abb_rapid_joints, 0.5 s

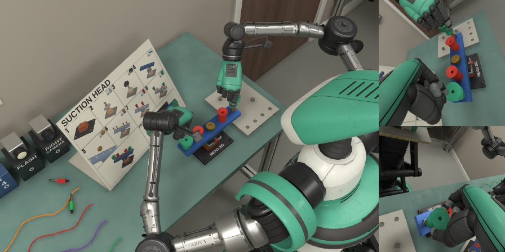R joints 101 37 -85 94 129 -87 -72, 420 -55 1022, -1 -2 -100, -65 76 -1, 20, tips 15 21 124, 15 68 125, 7 45 62, -10 43 56, -22 41 51. L joints 54 57 -27 121 93 -86 -17, 422 161 1030, 1 0 -100, -35 94 0, 0, tips 21 -45 81, 18 -48 125, 6 -43 75, -10 -41 66, -22 -39 60. Torso joints 237. Base. Camera -102 610 2099, 41 -37 -83, -68 -74 -1
T_ROB_R: MoveAbsJ [101.3,37.4,-84.7,93.7,128.6,-87.5,-72.3], vmax, fine, tool0;
T_ROB_R: g_MoveTo 19.9;
T_ROB_R: Set_thumb [15.1,21.4,124.1];
T_ROB_R: Set_index [14.7,67.6,124.9];
T_ROB_R: Set_middle [6.7,45.0,62.5];
T_ROB_R: Set_ring [-10.0,43.0,55.8];
T_ROB_R: Set_little [-21.7,41.3,51.0];
T_ROB_L: MoveAbsJ [54.2,56.6,-27.0,120.9,93.1,-86.4,-17.3], vmax, fine, tool0;
T_ROB_L: g_MoveTo 0.0;
T_ROB_L: Set_thumb [21.3,-44.5,80.6];
T_ROB_L: Set_index [17.5,-47.8,124.6];
T_ROB_L: Set_middle [6.1,-43.4,74.7];
T_ROB_L: Set_ring [-10.1,-40.5,66.5];
T_ROB_L: Set_little [-22.0,-38.9,59.8];
Set_torso [237.4];
Set_base [0.0,0.0,0.0];

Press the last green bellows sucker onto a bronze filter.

T_ROB_R: MoveAbsJ [100.4,37.9,-84.9,94.6,127.9,-86.8,-72.3], vmax, fine, tool0;
T_ROB_R: g_MoveTo 6.2;
T_ROB_R: Set_thumb [15.7,40.7,119.2];
T_ROB_R: Set_index [17.6,49.0,119.1];
T_ROB_R: Set_middle [6.7,45.1,62.4];
T_ROB_R: Set_ring [-10.2,43.3,55.6];
T_ROB_R: Set_little [-21.5,41.8,51.0];
T_ROB_L: MoveAbsJ [54.4,55.5,-28.0,120.5,92.6,-86.4,-17.2], vmax, fine, tool0;
T_ROB_L: Set_thumb [21.3,-44.1,80.6];
T_ROB_L: Set_index [17.0,-48.2,124.7];
T_ROB_L: Set_middle [6.3,-43.9,75.3];
T_ROB_L: Set_ring [-10.0,-40.5,66.4];
T_ROB_L: Set_little [-21.6,-38.8,60.2];
